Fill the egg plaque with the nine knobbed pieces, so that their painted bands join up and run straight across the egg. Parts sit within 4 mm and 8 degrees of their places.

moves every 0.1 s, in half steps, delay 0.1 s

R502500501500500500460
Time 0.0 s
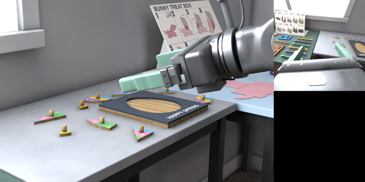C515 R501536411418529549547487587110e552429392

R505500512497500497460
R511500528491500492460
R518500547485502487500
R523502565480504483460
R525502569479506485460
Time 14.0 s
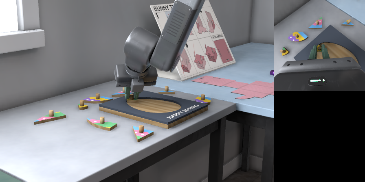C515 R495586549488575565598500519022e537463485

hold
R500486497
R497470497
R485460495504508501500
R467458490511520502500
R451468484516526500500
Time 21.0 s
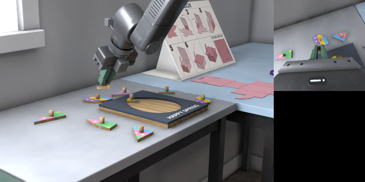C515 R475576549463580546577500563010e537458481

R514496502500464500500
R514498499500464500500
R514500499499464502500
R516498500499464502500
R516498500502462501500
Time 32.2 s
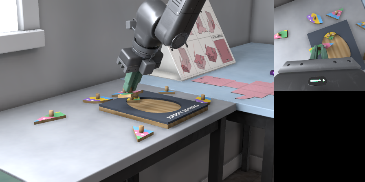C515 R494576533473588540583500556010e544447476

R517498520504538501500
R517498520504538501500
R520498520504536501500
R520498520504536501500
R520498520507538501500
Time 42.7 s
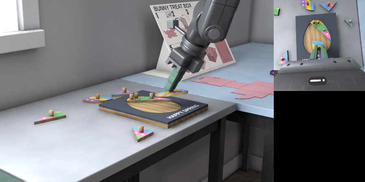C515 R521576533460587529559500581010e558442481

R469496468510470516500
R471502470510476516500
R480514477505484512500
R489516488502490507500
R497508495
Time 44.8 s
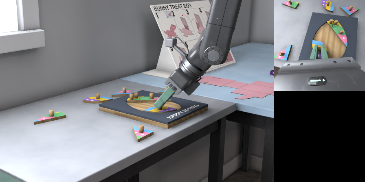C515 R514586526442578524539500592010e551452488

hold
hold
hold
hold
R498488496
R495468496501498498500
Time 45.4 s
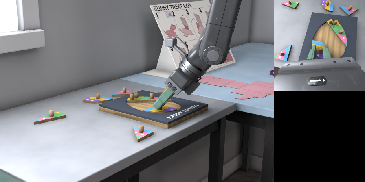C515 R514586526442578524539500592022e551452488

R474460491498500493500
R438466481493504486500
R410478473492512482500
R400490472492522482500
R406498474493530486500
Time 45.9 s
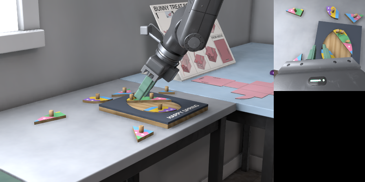C515 R498578522453585524545500589022e547446477

R416500478495534490500
R425500480495538496500e453516465
R432498484498538499500e461520472
R437498488502538501500e461522472
R435498486503538505500
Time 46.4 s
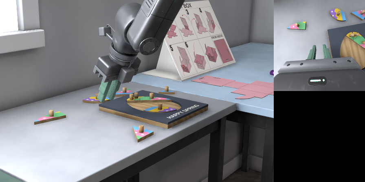C515 R477579517468589534572499569022e533450465

R434498485506538505500
R431498485510536506500
R424496485513534509500
R421496485518532510500
R425496486521528510500
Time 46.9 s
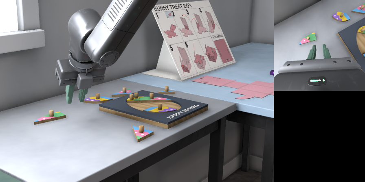C515 R457578513477583551591500541022e521458456

R437494488520520507500
R457494492515512505500
R483496496507504504500
hold
hold
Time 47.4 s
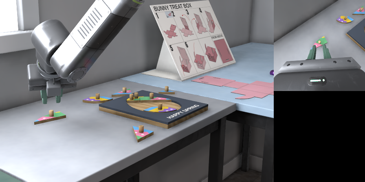C515 R444578510481574564596500528022e512467449

R502500501
R498508509
R496524523
R495538533
R493540536
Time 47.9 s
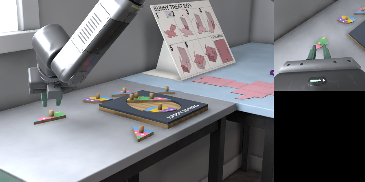C515 R443581514481574564596500529022e511470451

R492534530
R495524522
R498514514
hold
hold
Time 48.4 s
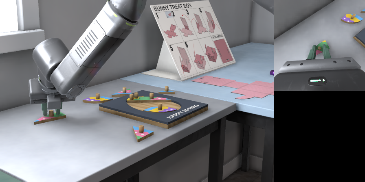C515 R442589520481574564596500529022e509478456

hold
hold
hold
R502498501
hold
hold
hold
R503498500500500500478
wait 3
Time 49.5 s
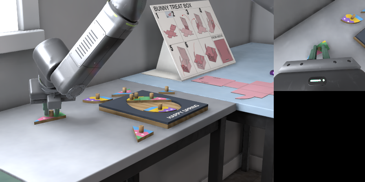C515 R442589520481574564596500529011e509478456

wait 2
R503488500
R503470500
R513450503497496500500
R535438509493486496500
R555446516488478495500
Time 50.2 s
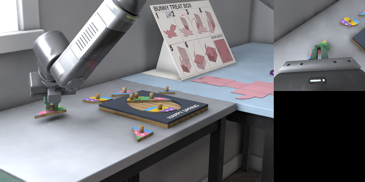C515 R443583521480575563595500530010e511473456

R564470518487472494500
R565490519488468495500
R562498519491466495500
R561500518493466496500
R558500515494466498500
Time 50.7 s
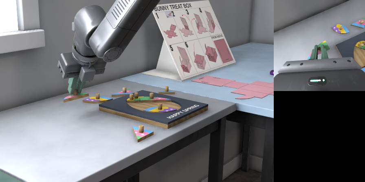C515 R459576525469582548584500554010e525458464

R556498514497466497500
R555498516498466499500
R557500517500466500500
R558500515502464501500
R558498515503464505500
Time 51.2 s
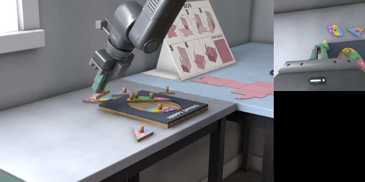C515 R474576530457584534562500579010e537453474

R562498517503466508500
R565498519505468510500
R570496520507470514500
R561502518505476515500
R544514514504484511500
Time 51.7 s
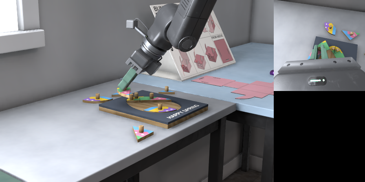C515 R491575536442578521534500594010e550451485

R523518507503490505500
R510508501
hold
hold
hold
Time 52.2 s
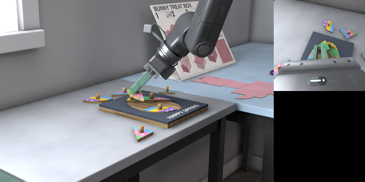C515 R497578538436575518526500597010e554453491

hold
hold
R500500497
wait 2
R500498497
hold
R500500497
R500514497
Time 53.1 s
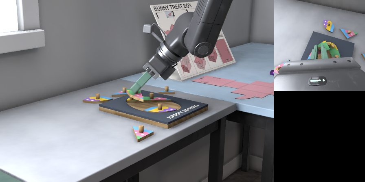C515 R497578538436575518526500597010e553454491

R500528497
R500530497
R501522498
R501514498
R498508499
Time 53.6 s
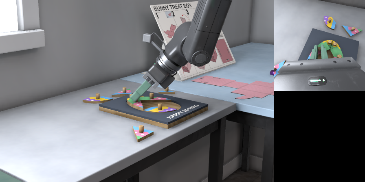C515 R497585537436575518526500597010e551458493

R498504499
R500502497
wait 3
R501500498500500500512
hold
hold
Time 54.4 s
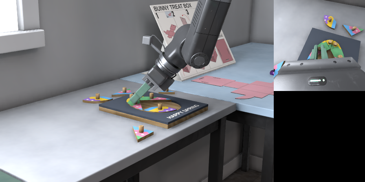C515 R496586537436575518526500597010e550459493

hold
hold
hold
R500486497
R498466499500502500500
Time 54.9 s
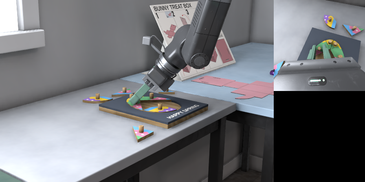C515 R497586537436575518526500597022e550460494

R492458503498508496500
R477464512495518488500
R466478515495528485500
R466490515495534488500
R471498515495536490500
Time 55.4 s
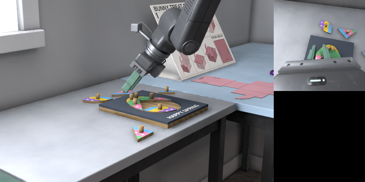C515 R491578540446580524541500591022e549453488

R473498516497536492500
R473498513498536496500
R473498513498536499500
R475498513500536500500
R477498515502536501500e474514491
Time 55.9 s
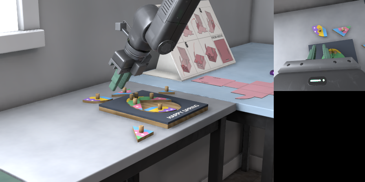C515 R483578545460584538570500572022e541455482

R474498515504536501500e477516493
R474498515507536504500
R471496515509536505500
R473496516510536506500
R473496513512532505500
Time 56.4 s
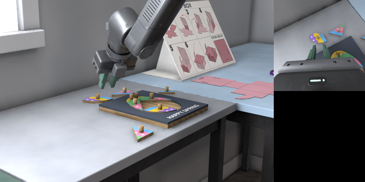C515 R476578549474580554590500544022e534460480

R478496513512524505500
R486498507507514504500
R495496503504506501500
hold
hold
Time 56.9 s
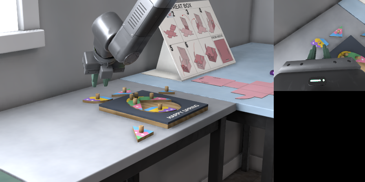C515 R471578552481575563596500529022e528465477

hold
hold
R504500498
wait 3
R498516514
R494532529
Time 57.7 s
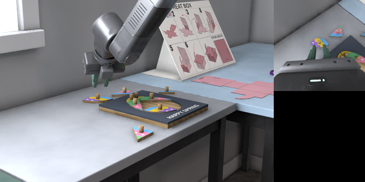C515 R472578552481575563596500529022e528465478

R490542536
R490538533
R493530526
R497518516
R498508506
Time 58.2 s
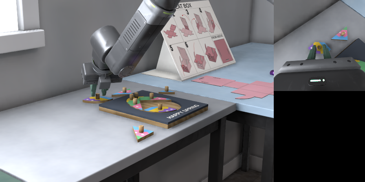C515 R469588560481575563596499529022e526476483

hold
R501498498
hold
R501498498502500501478
hold
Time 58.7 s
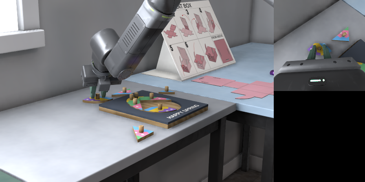C515 R469589561481575563596500529022e525477484

hold
hold
hold
hold
R501494498
R501478498
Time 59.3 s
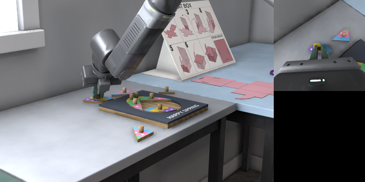C515 R469589561481575563596500529010e525477484

R505458497498498499500
R521440491496490499500
R536436483493480499500
R547456479491472498500
R551484478491466495500
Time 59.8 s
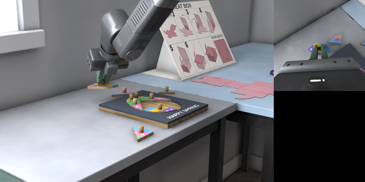C515 R474576559475577558592500539010e531466482

R551500478492464493500
R549502476493464496500
R546500477494464498500
R545500478495464496500
R544502477497464497500
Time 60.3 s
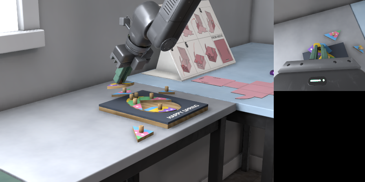C515 R487576554461582542574500568010e544456486

R544502477497464497500
R544500477497464497500
R542500478498464499500
R541498480500464500500
R541498480500464500500
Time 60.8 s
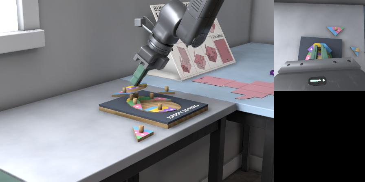C515 R498576548451584526546500589010e555452491

R541498480500464503500
R540500479500464503500
R541498477502464504500
R542498478500464506500
R542498478501464508500
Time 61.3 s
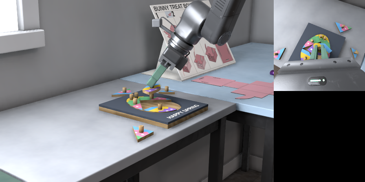C515 R510576543443582508514500599010e566451496

R545498478501464508500
R546496477499466510500
R545498478498468511500
R534508482498474509500
R522518487499484504500
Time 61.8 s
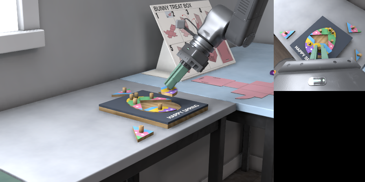C515 R522576538436576489482500598010e577453502

R509514492
R503504497500498500500
hold
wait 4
R500496497
hold
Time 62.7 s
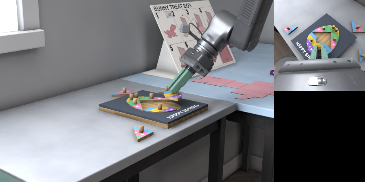C515 R523579536436576485477500597010e579455505

R500498497
hold
hold
R500514497
R500530497
R501532498
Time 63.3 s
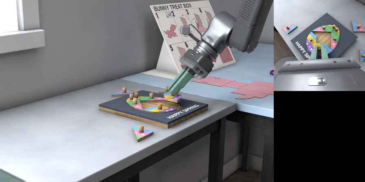C515 R523581536436576485477500597010e579456505

R501524498
R501514498
R500508497500498500500
R501504498
R501502498
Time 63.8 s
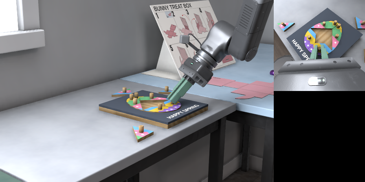C515 R523586536436576484476500597010e578461508

hold
hold
R501500498500500500511
hold
hold
hold
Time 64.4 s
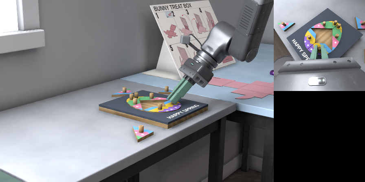C515 R523586537436575484476500597014e578461509

hold
hold
R500488497
R502468501500502500500
R506458526501510498500
R513462564501522498500
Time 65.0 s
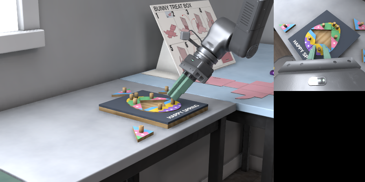C515 R524582538436575485477500597021e579459507

R517474594501530498500
R519486606501534498500
R521494608501534498500
R521498608500534500500
R519498598502532501500
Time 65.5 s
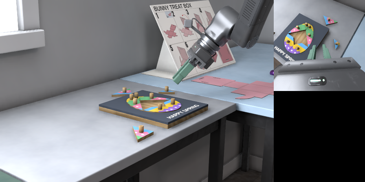C515 R529578565436577504506500600021e584460509

R516496580502526501500
R511496552502518501500
R506498521
hold
hold
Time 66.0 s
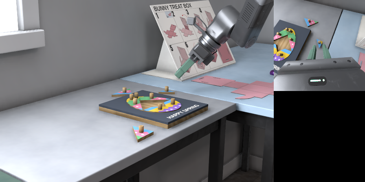C515 R532578580436576515523500597021e586466513

hold
R486516501
R470534504
R462542507
R466538505
R473530503
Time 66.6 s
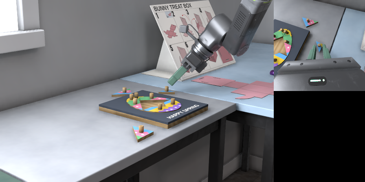C515 R525585582437576515523500597021e582471516

R483520501
R492508501
hold
hold
hold
R500498497500500500478
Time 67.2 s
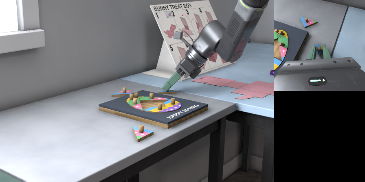C515 R522589582437576515523500597021e579476517

hold
hold
hold
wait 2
R501486498
R501468498
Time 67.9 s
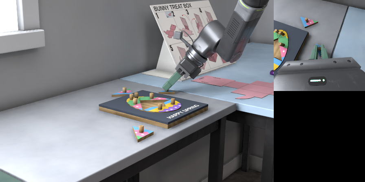C515 R522589582437576515523500597010e579476517

R499448492500508500500
R497434482500518497500
R494444474498526493500
R495472469497532492500
R495494469497536492500
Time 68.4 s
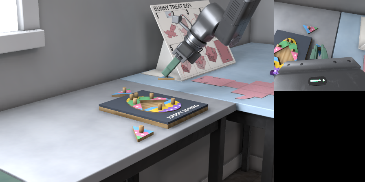C515 R521576579442578523537500593010e578463510

R496498470497536492500
R496498470495536493500
R498500472495536493500
R498500472497536495500
R498500472497536495500
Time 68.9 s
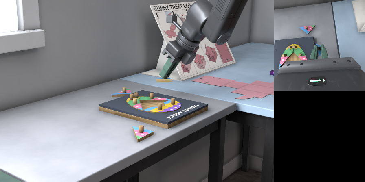C515 R520576571458582537567500575010e569455501

R497500473497536495500
R498500475495536496500
R498498475497536497500
R498498475498536499500
R498500475498536499500
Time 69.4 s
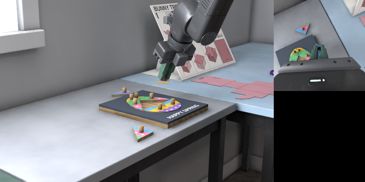C515 R519576565475585546588500548010e560452494

R498500475498536499500
R499498473498536499500
R499498473500536500500
R501500474503536500500
R498500475503536500500
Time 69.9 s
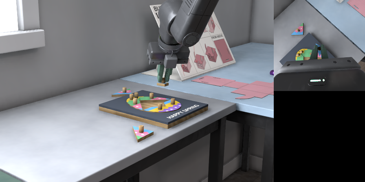C515 R519576558492585551599500515010e552451487

R498498475503538500500
R498498475503538500500
R499498473504536498500
R499498473504536498500
R498496472506536500500
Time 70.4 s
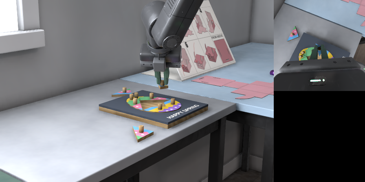C515 R518576552511584554598500480010e544452481

R498496472507536498500
R499498470505536497500
R499498470505536497500
R499498470507534495500
R498498469507536495500
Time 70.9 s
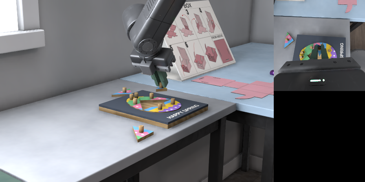C515 R517576544531580551585500448010e535454475

R499498467507536495500
R499498467505536494500
R498504472504530495500
R499514480503522497500
R502516489501512498500
